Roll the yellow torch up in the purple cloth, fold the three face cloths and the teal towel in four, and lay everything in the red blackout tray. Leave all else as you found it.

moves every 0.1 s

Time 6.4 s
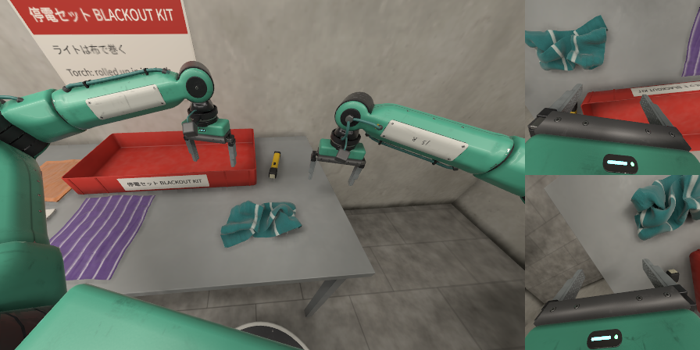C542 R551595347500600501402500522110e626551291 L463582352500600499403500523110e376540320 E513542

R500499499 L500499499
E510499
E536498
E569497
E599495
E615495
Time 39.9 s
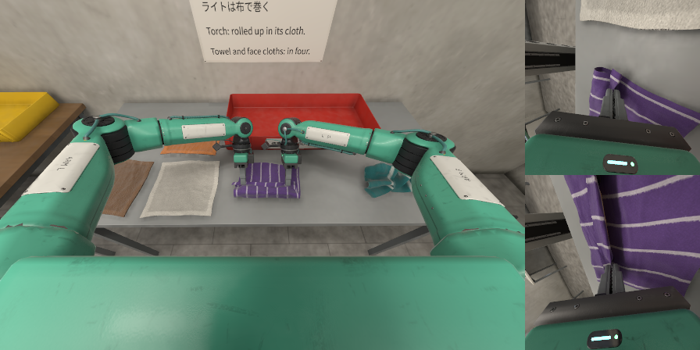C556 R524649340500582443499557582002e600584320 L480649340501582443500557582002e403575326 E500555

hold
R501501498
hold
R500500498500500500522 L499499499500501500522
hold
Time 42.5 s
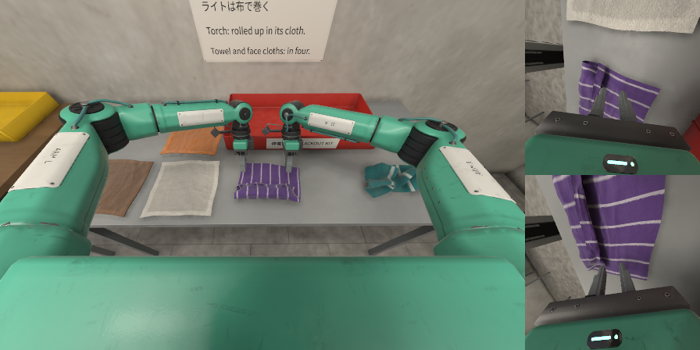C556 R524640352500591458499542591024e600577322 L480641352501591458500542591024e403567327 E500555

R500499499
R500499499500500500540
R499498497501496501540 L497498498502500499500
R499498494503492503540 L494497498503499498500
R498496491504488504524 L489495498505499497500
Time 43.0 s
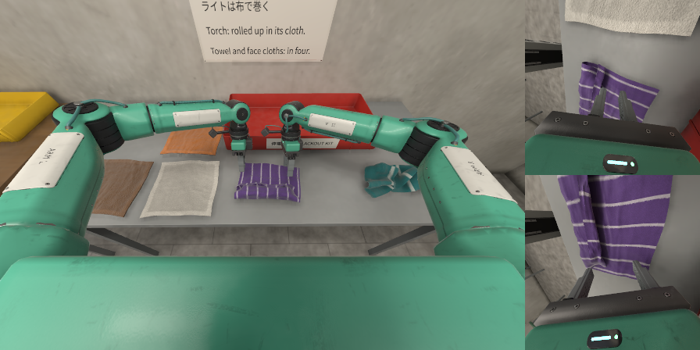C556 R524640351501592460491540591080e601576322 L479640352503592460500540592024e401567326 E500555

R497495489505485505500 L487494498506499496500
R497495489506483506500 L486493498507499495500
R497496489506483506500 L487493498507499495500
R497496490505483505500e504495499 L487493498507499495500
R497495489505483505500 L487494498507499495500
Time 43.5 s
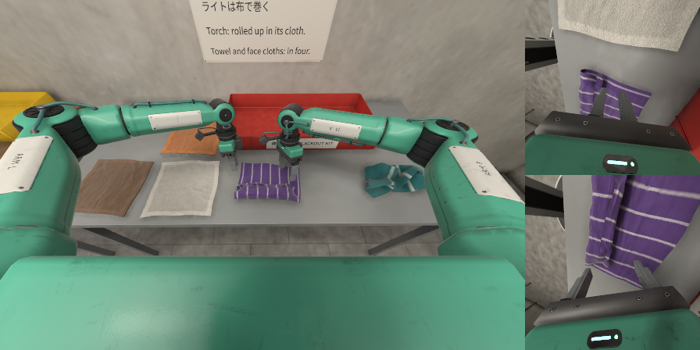C556 R523638346502595469464530588080e604575321 L472638351510595471501529596024e388565321 E500555

R496495489505483506500 L486494498507499495500
R495497488505483506500 L486493497506499495500
R494497489505483505500 L486493497506499495500e477496485
R494498489505483504500 L487494498506499494500e480496486
R493498490505482504500 L486494497506499494500
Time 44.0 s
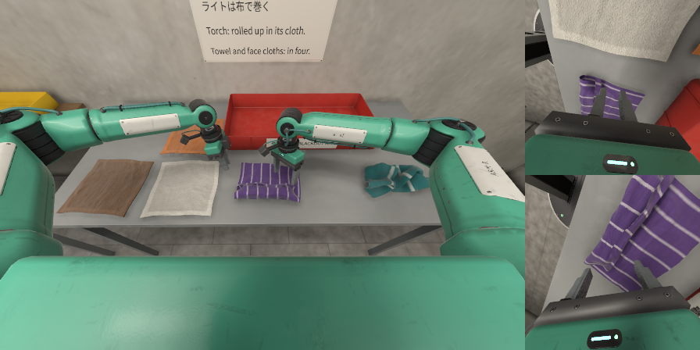C556 R520637340502598480433516572080e606574320 L464634351521596484502516599024e376563313 E500555

R491499489504482503500 L485495496506499494500
R490500489504482503500 L485496496505499493500
R489501489504482503500 L485496496504499492500
R488502489504482502500 L485497495503499492500
R488502489505482502500 L485497495503499493500
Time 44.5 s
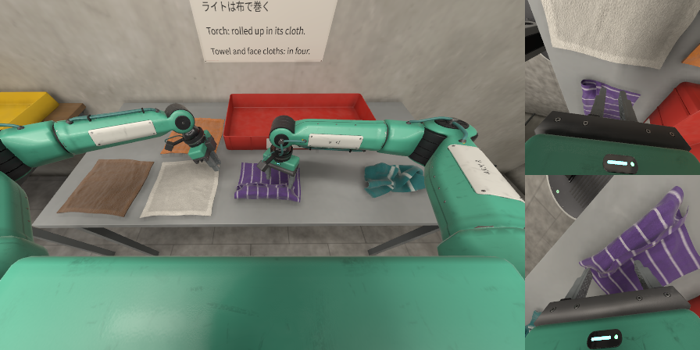C556 R514638335503599488412508547080e603574322 L456633349534594492501508600024e364564302 E500555

R488502490505483502500 L485497495503499493500
R488501489504482502500 L485497495503499492500
R488502489504482502500 L486498494503499492500
R489502490504482502500 L485497495503499492500
R489503491504484502500 L487497495503500493500
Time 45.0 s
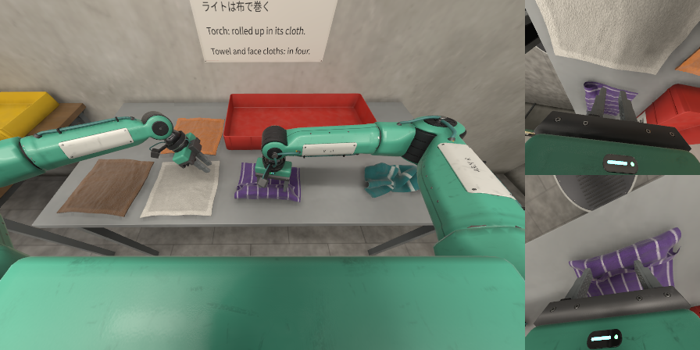C556 R507639331502600497401502517080e599574323 L448632347547588498500503600024e354566289 E500555

R490505491503486502500 L488497495503500494500
R494509493502491502500 L491498496502499495500
R498511497501495501500 L494499497501499496500
R501508498 L498498499
L500498499
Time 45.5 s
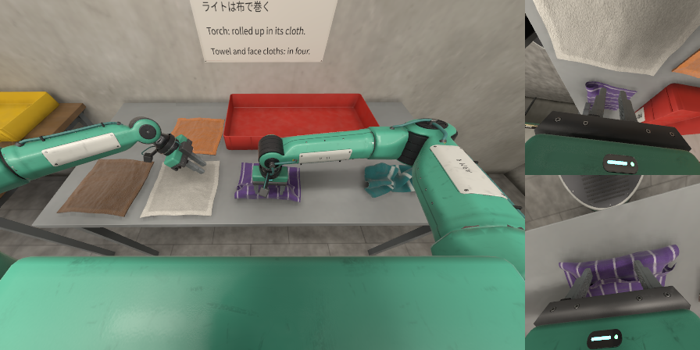C556 R505643328500600500400500505080e597576324 L444631346553585500499500600024e350566282 E500555

hold
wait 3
L502499499
hold
L502500499
hold
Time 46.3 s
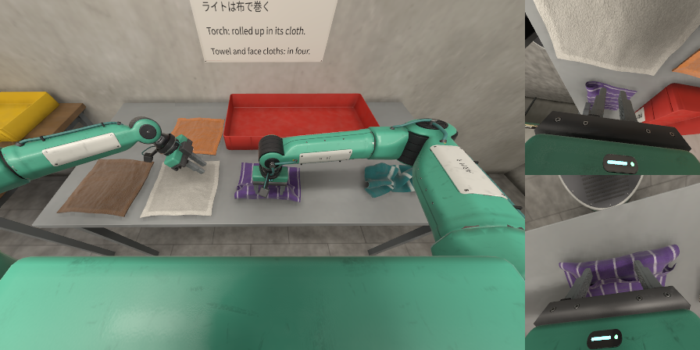C556 R505643328500600500400500505080e597577324 L445631346553585500499500600024e350566282 E500555

hold
hold
R501502499
R501506499
R500508499
R500507499
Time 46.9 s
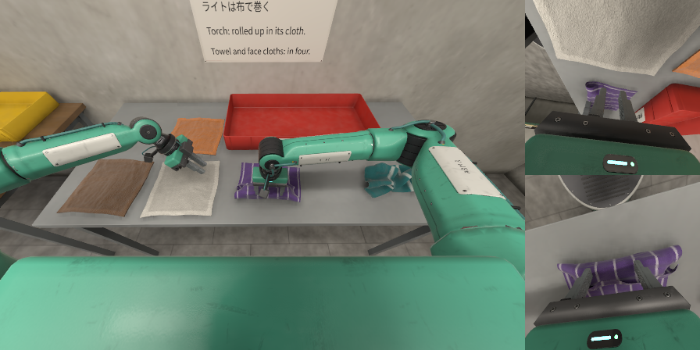C556 R505645329500600500400500505080e597578324 L445631346553585500499500600024e350566282 E500555

R501507498
R501507498
hold
hold
R501503499 L501499500
hold
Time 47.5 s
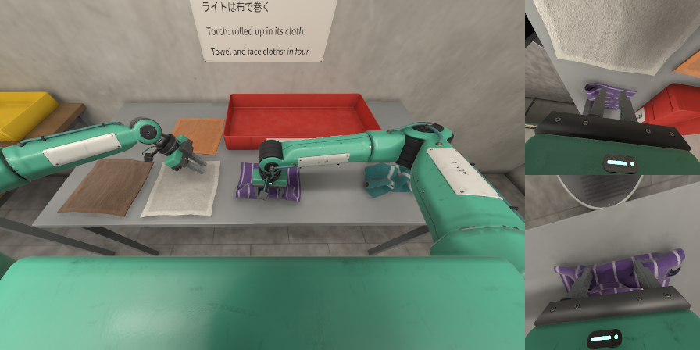C556 R505647329500600500400500505080e597579324 L445631346553585500499500600024e350566283 E500555

hold
R502502501
R502502503
R501501506
R501500508
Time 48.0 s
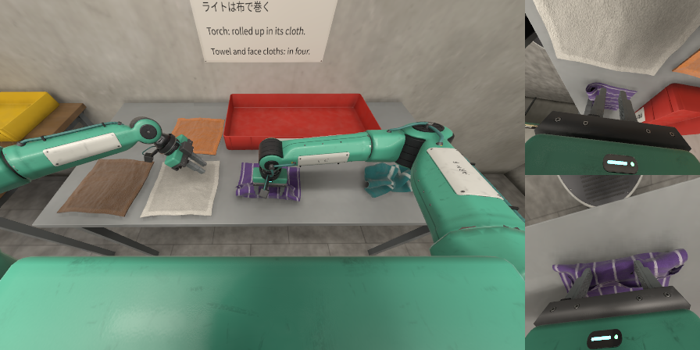C556 R505647330500600500400500505080e597579324 L445631346553585500499500600024e350566283 E500555

R502500509
R502500509
R502499508
R501499507
R501499505
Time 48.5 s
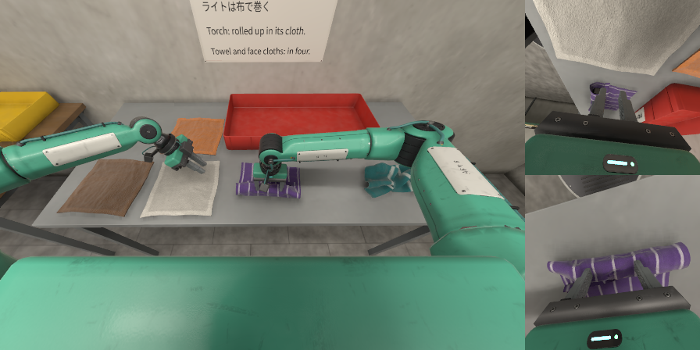C556 R505647335500600499400500505080e597578324 L445631346553585500499500600024e350566282 E500555

R501499503
hold
R501499500
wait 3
R501498501501501500500
R501497503
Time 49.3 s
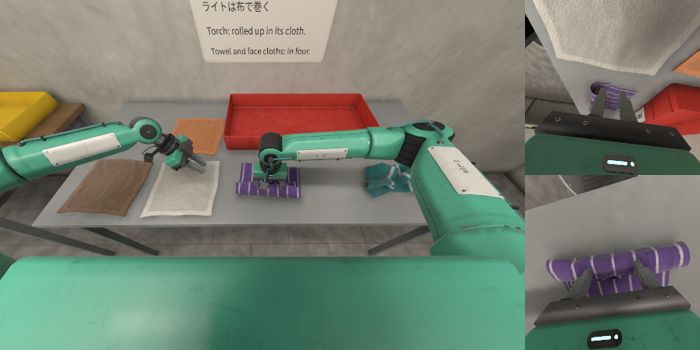C556 R505647336500600500400500505080e597578324 L445631346553585500499500600024e350566282 E500555

R501499504500501500500
R501501504500501500500
R501503504500501500500
R501503504500501500500
R502501504
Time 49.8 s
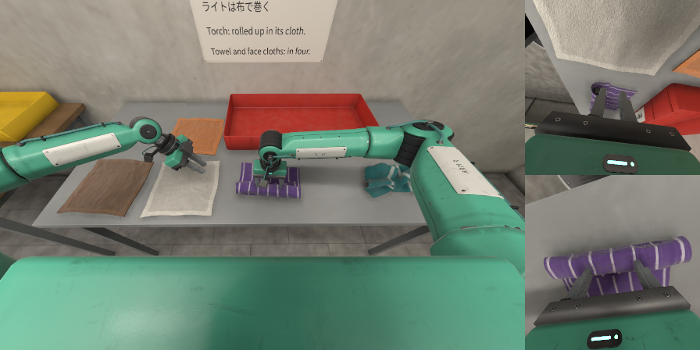C556 R505647338500600500400500507080e596578324 L445631346553585500499500600024e350566282 E500555

R502501506
R502500507
R502500507
R502500507
R501501507
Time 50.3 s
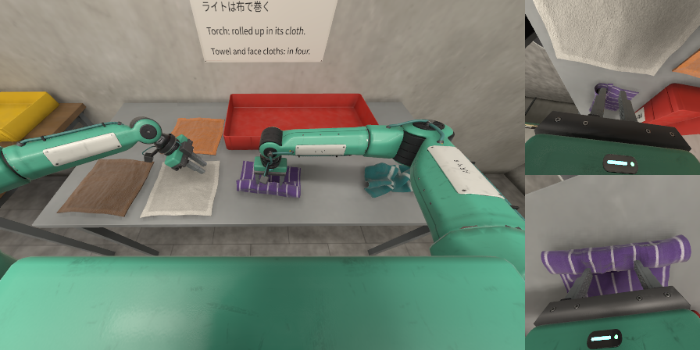C556 R506647342500600500400500507080e596577324 L445631346553585500499500600024e350566282 E500555

R501501506
R502502506
R502502506
R502503507
R502504507
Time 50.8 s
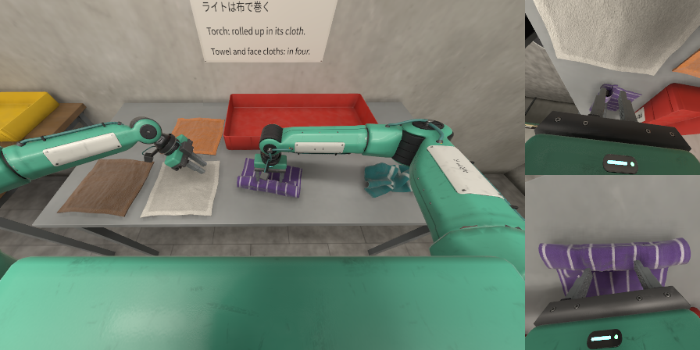C556 R506647345500600500400500507080e596577325 L445631346553585500499500600024e350566283 E500555

R503505506
R503504507
R503504509
R503503510
R503502509
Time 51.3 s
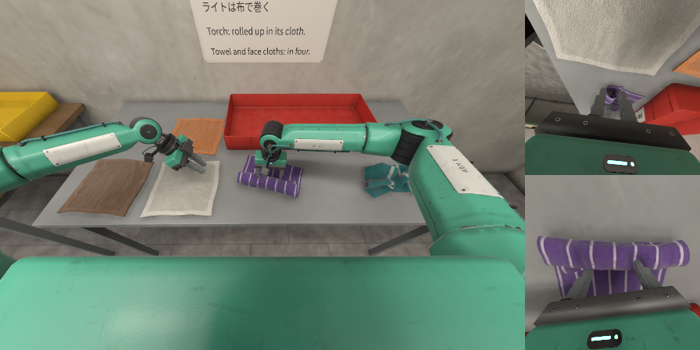C556 R506647349499600499400499507080e595577325 L445631346553585500499500600024e350566283 E500555

R503502506
hold
hold
hold
R502495499501505499495
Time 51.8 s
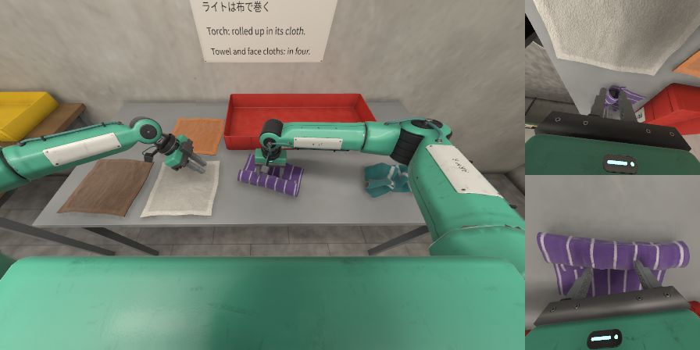C556 R506647351499600500400499508078e595577325 L445631346553585500499500600024e350566283 E500555

R501488498501510499500
R499483498500515499495
R498482497500518499500
R498487496500519500496
R499493496500519500500
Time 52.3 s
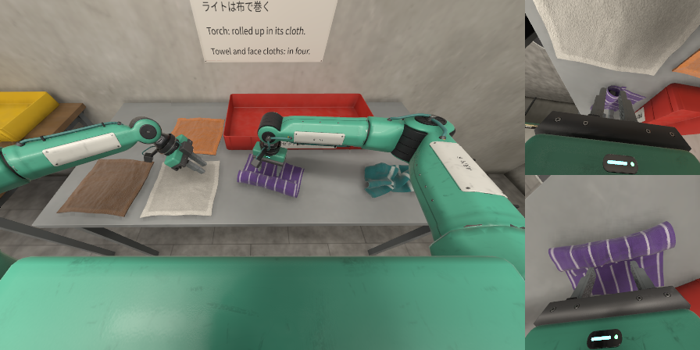C556 R505640350500600500407500536066e595575325 L445631346553585500499500600024e350566282 E500555

R500496496500520500500
R500497497500520500500
R499498497500520500500
R499498497500519500500
R499498496500519500500
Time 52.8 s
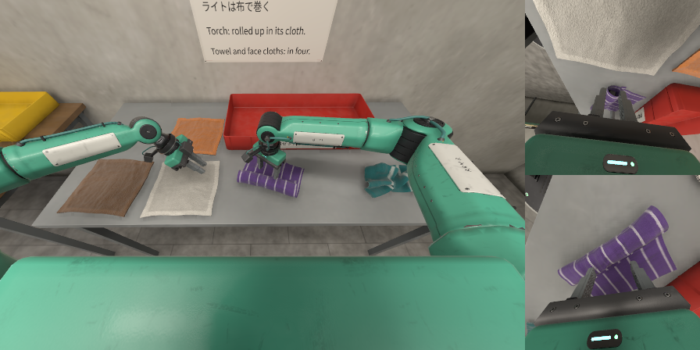C556 R504639349500600500423500564066e594576325 L445631346553585500499500600024e350566282 E500555

R500498497500520500500e497499501
R500499497501520500500
R499498497501519500500
R499499496500519500500
R499498497500519500500
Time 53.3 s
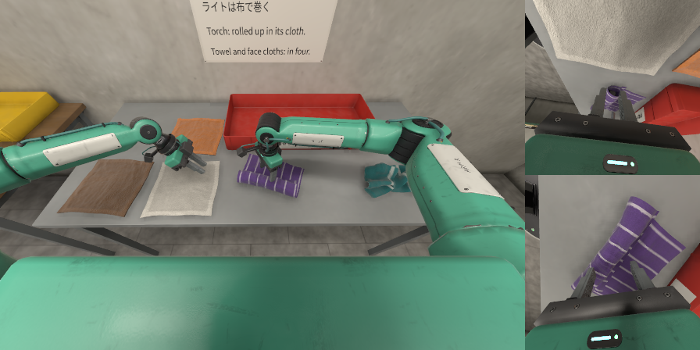C556 R504639347500600500454500589066e594576325 L445631346553585500499500600024e350566282 E500555

R499499497500520500500
R499499497500520500500
R499499496500520500500
R500499496500519500500
R500500496500519500500
